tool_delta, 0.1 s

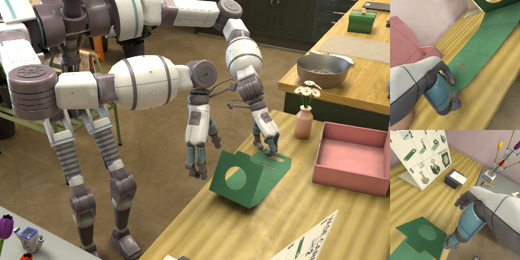R 30 720 999, 25 96 12, -42 22 -88, 106, tips 21 -5 153, 30 121 155, 6 121 155. L 255 915 1305, 4 100 0, -55 2 84, 9, tips 25 -36 133, 28 -76 136, 9 -56 78. Base. Camera 918, -1 53 85, 100 2 0

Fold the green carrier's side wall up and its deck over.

R500499500500500500501t500500500i500500500m500500500 L499500500500500500491t502485493i502514493m500500500 B500500500
